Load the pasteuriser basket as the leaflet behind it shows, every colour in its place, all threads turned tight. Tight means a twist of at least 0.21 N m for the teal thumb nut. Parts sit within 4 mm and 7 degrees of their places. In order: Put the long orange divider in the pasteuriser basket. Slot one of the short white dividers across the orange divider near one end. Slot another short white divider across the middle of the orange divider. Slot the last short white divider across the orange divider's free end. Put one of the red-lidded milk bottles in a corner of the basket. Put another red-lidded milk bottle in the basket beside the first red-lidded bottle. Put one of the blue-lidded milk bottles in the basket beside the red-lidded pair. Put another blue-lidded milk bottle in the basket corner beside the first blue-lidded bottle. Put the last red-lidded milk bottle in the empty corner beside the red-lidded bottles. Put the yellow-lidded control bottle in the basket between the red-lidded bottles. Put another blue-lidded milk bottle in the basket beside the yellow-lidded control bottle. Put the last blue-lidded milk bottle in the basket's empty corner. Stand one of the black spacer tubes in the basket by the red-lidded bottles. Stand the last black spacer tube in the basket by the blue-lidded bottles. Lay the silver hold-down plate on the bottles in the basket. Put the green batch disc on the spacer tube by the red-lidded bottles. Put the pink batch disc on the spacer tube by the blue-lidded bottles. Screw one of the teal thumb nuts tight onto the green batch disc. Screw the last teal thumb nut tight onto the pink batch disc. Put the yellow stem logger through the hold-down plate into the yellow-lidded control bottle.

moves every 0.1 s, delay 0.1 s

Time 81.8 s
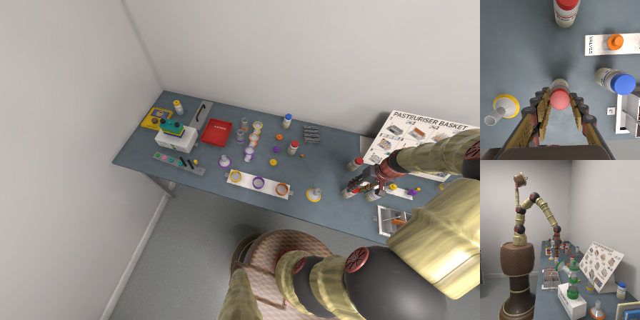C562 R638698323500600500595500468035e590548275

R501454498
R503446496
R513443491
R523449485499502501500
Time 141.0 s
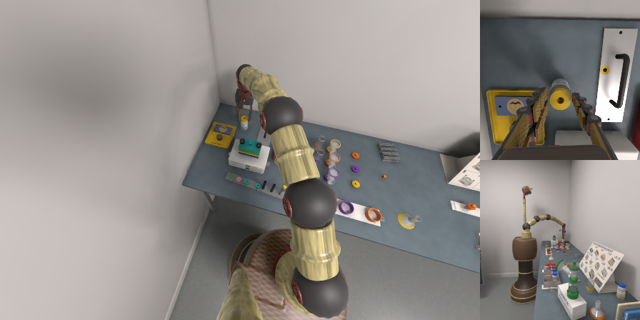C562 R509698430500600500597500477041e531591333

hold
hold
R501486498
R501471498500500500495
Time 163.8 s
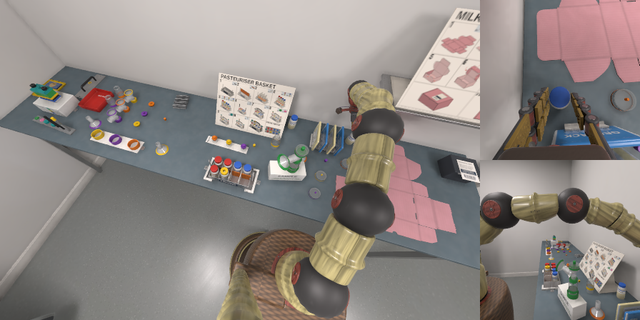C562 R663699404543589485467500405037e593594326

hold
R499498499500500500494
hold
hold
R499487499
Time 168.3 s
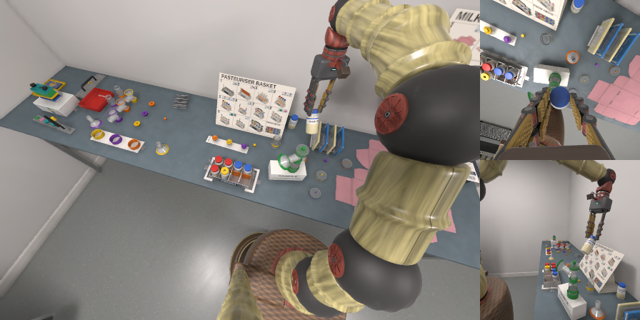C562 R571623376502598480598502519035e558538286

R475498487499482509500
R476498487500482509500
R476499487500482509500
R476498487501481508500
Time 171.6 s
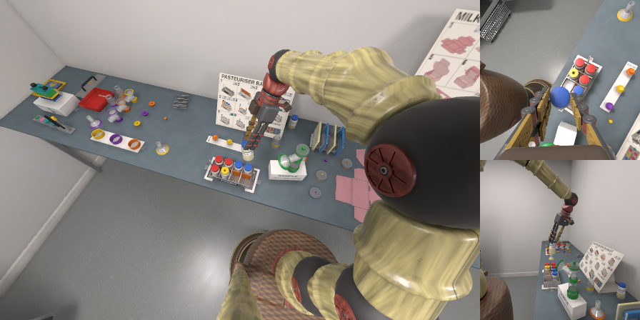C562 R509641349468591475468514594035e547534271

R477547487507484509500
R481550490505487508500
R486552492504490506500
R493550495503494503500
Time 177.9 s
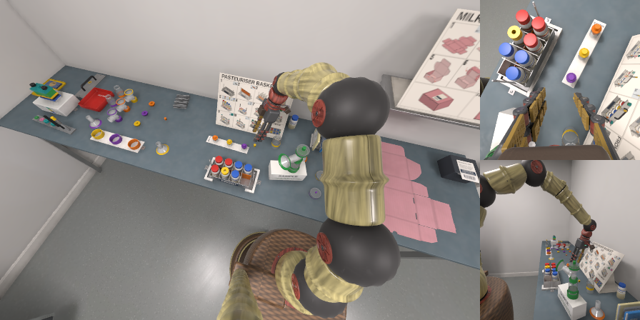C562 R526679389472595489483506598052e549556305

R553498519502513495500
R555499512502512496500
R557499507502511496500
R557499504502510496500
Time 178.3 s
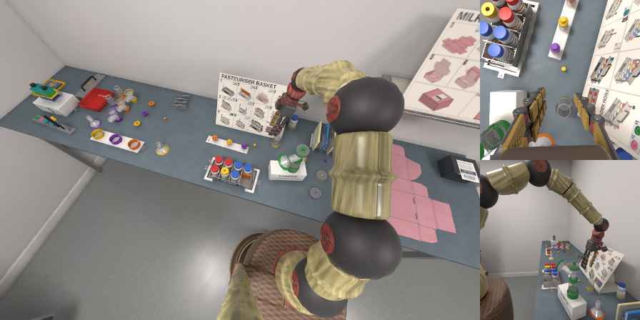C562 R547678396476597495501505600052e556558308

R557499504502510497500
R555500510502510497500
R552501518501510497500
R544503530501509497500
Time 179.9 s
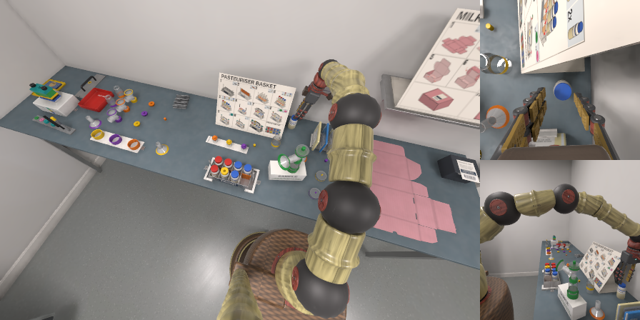C562 R585690430483598505529500596052e574585329

R498510504
R498514504
R498514502500500500479
R498513499
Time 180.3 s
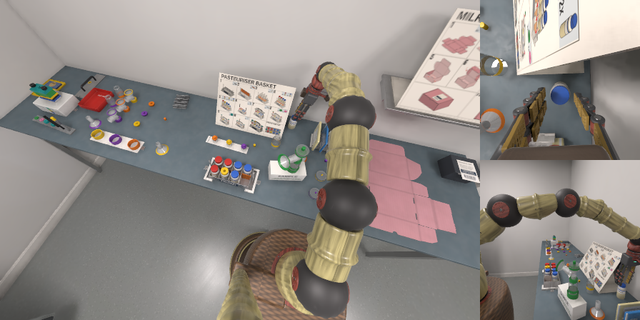C562 R584694432483598505528500596052e574589331

R498509499
hold
R500500498
hold
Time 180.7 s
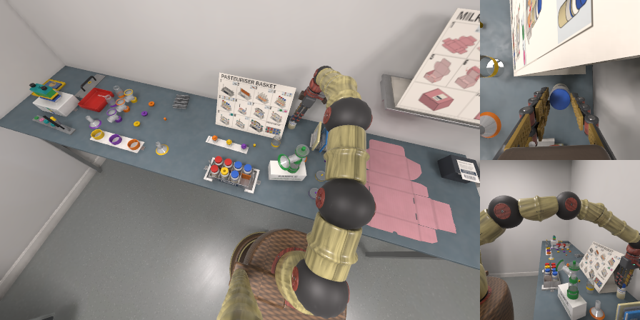C562 R584698432483598505529500596036e574591332

hold
hold
R501498499501500500495
hold
hold
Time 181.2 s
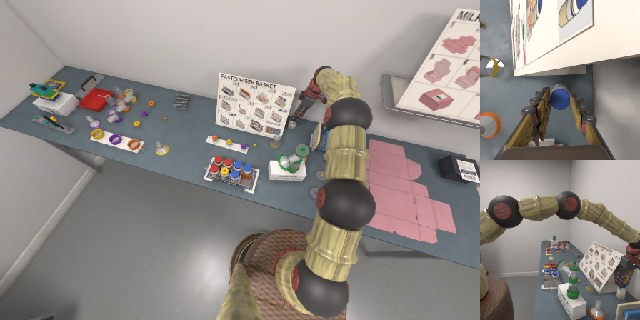C562 R584698432483598505529500596035e574591332

R500498498
R501492498
R502481498500500500500
R505465497
R507451496
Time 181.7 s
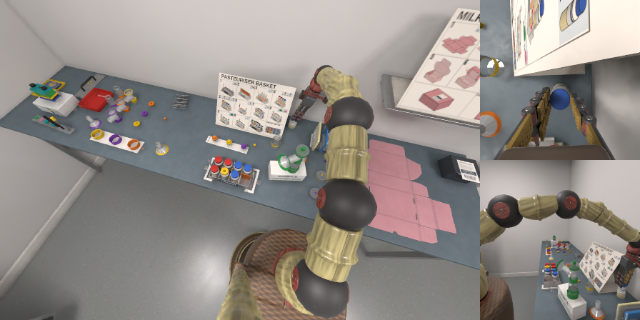C562 R584696432483598505529500596035e574589331

R508444494
R508443491500499500500
R503450481499497500500
R494461467499495500500
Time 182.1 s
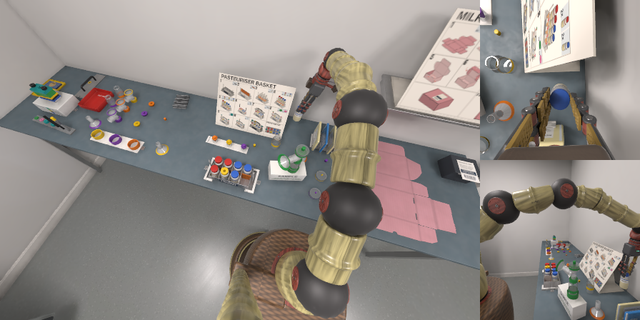C562 R587675431484598506528499596035e574579327

R485476455499493500500
R479487449500492499500
R475494448499490499500
R470497451499489500500
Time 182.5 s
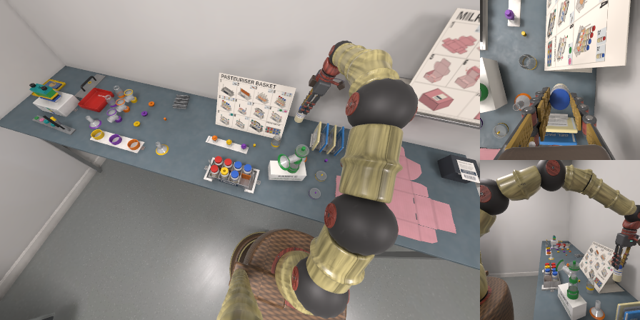C562 R582665415484599504520499598035e570563314

R464498458499488500500
R458498465499488500500
R452497473499487500500
R448497482499487500500
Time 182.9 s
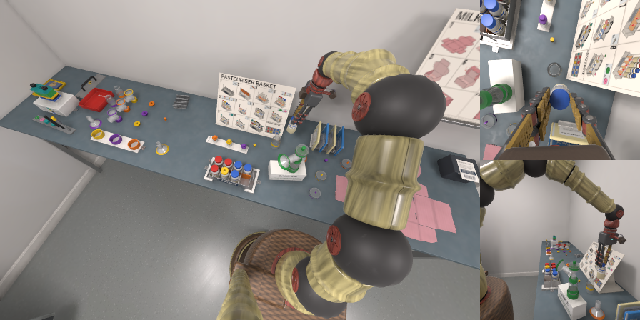C562 R567664398485599502504499600035e563552302

R446497488499487500500
R445497491499487501500
R446497487500487501500
R448497481500487501500
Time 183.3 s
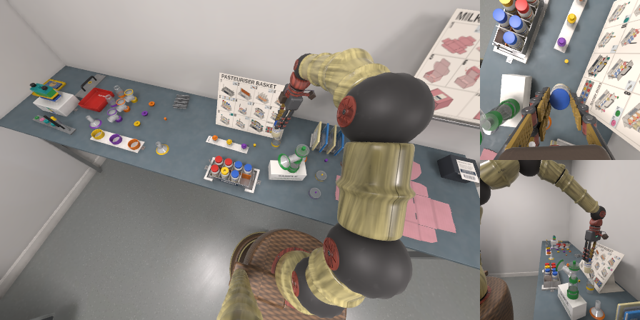C562 R546664393485599498485500599035e554549299

R453496472500487501500
R458495464500487501500
R465496456500488501500
R473497451499490501500
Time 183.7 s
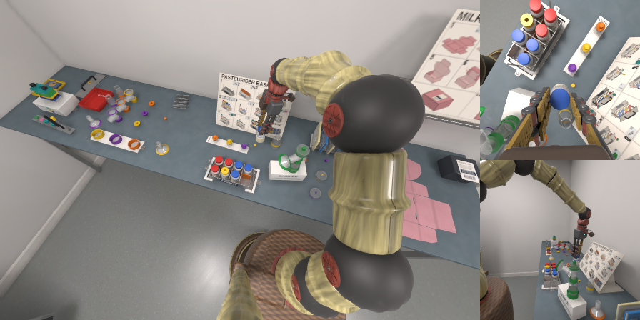C562 R526663383486599495467500595035e546546292

R479498447499491502500
R483498446499492501500
R485498445499492501500
R485497445499492501500
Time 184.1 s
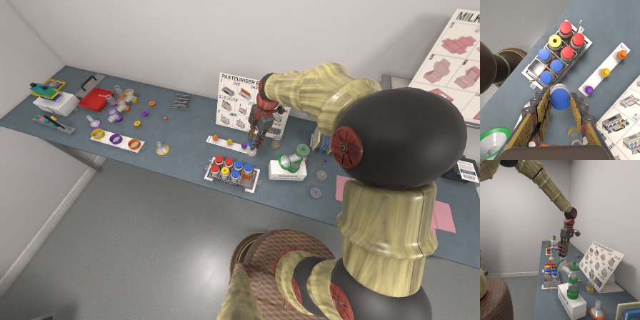C562 R516663362485599493455499589035e544539279

R487504449499493501500
R489516456499494501500
R493529470
R497536486499498500500
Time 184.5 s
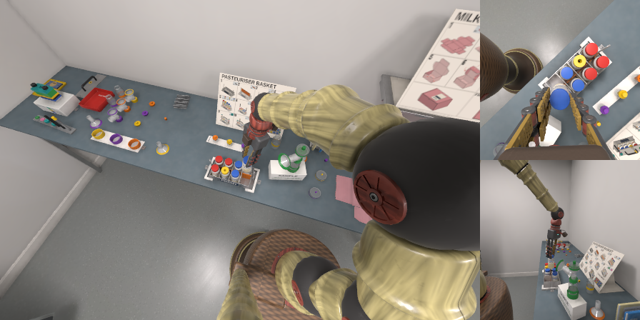C562 R510666343485599492446499584035e544536267

R500534496
R501526499
R501514498
R501503497
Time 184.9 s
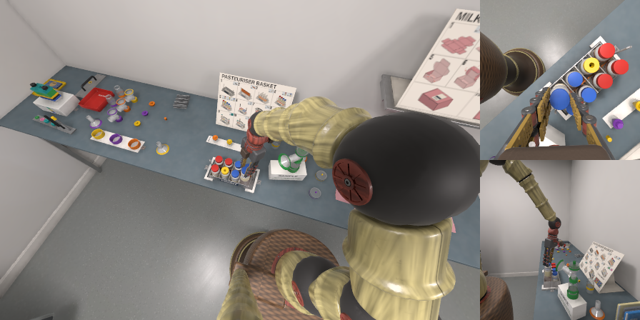C562 R509680339486598490445501583035e542540272

hold
hold
hold
R501499500
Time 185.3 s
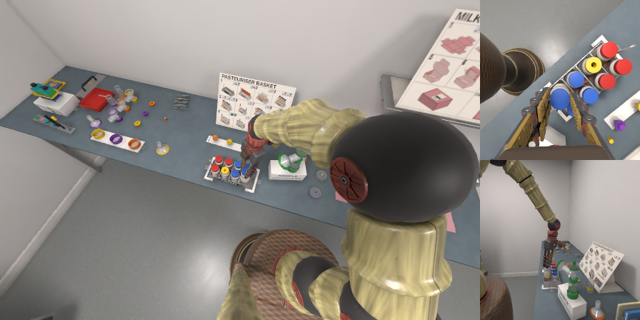C562 R509681339486599490445500583035e541540273

hold
R501499499
hold
R501498499
R501498499
hold
R501499499
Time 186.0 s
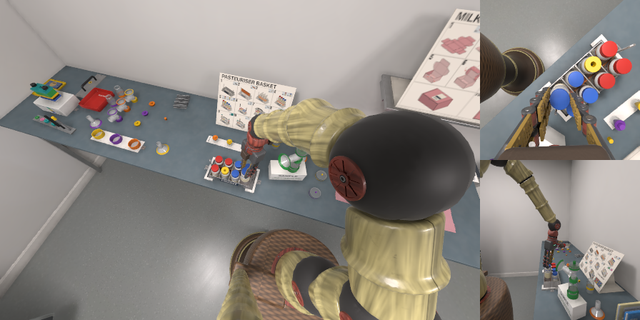C562 R509682339486598490445500583035e541540273

R501501499
R502505499
R502510498
R501515498
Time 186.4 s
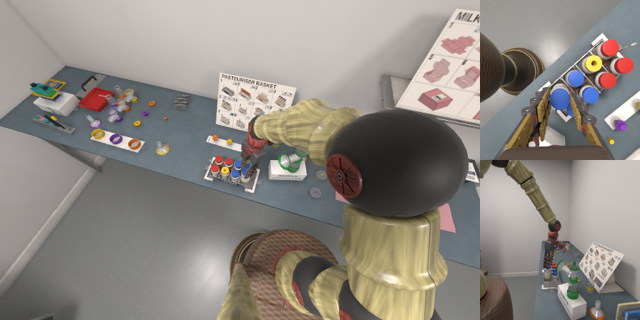C562 R510684340486598490445500583035e541541274

R500517498
R500518499
R501518499
R501518499
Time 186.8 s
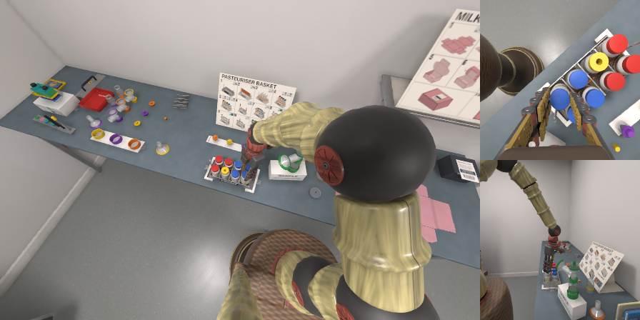C562 R510692339486598490445500583035e540544279

R501513499
R501508498
R501503498
hold
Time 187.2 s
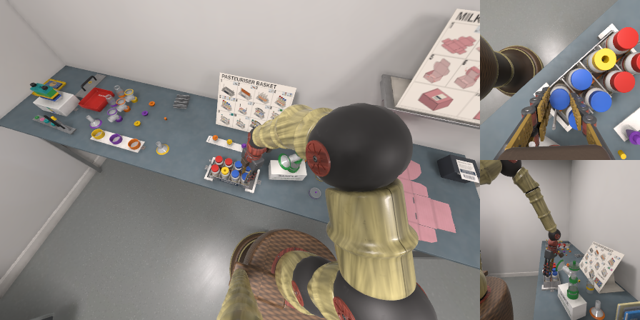C562 R510697339486598490445500583035e539547282

hold
R501498499
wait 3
R500498499500500500510
hold
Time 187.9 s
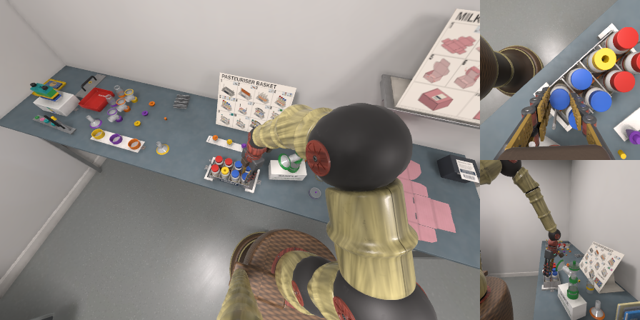C562 R510697339486598490445500583035e539547283

hold
hold
hold
R501498498
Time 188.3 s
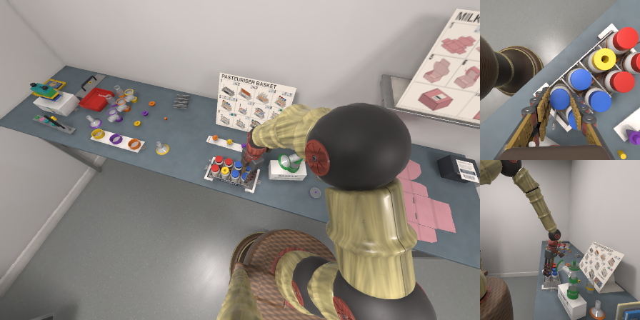C562 R510697339486598490445500583035e539547283

hold
hold
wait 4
R500498498
hold
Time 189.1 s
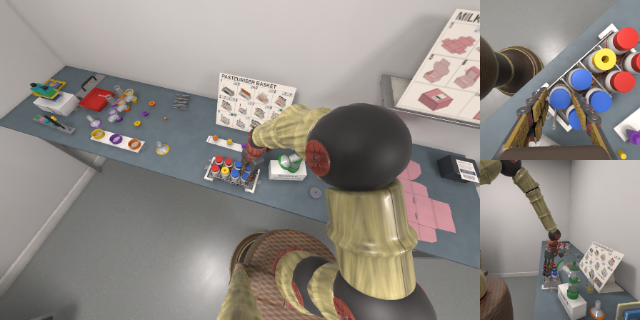C562 R510697339486598490445500583045e539547283

hold
hold
R501487499
R498475499
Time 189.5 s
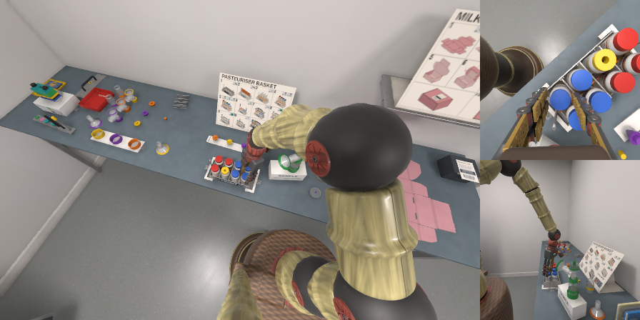C562 R510697339486598490445500583045e539547282

R487464503500503499500
R473464508500507498481
R458475514501510496500
R449489517501511496500
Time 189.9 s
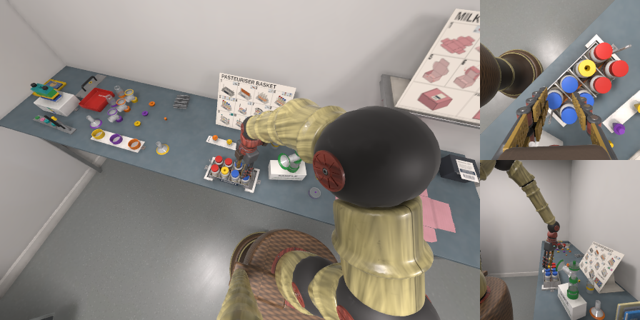C562 R502684342487599492450501587045e538543277

R445497518501512496500
R445497519501513497500
R446496518502513497500
R447496517502512497500
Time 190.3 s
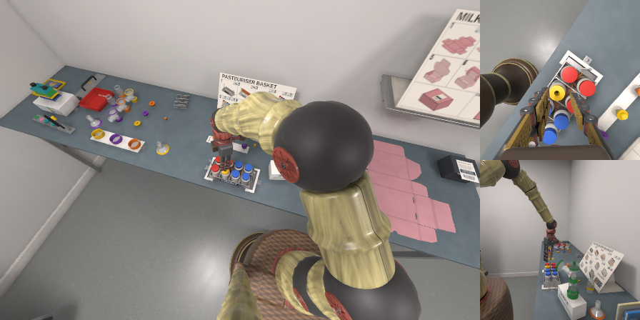C562 R480682349493600494466503594034e528545282

R446496517502512497500
R446497517502513497500
R450497516503512497500
R456498514503510498500
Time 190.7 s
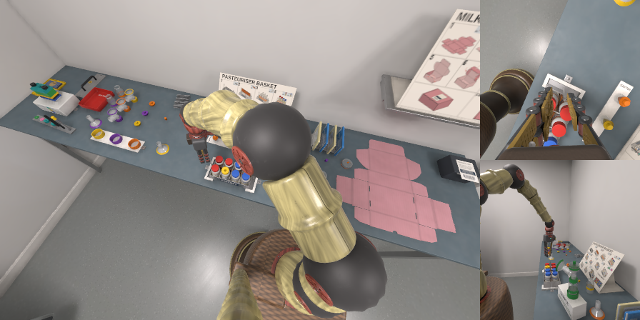C562 R458682357498600497483502599026e515552288

R467497510502508499500
R479497507501505500500
R490497503501503500500
R498498500
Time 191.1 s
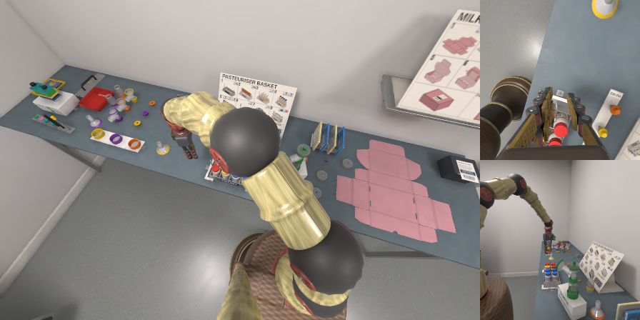C562 R446681361501600499493501600026e506558292

hold
hold
hold
B500501500
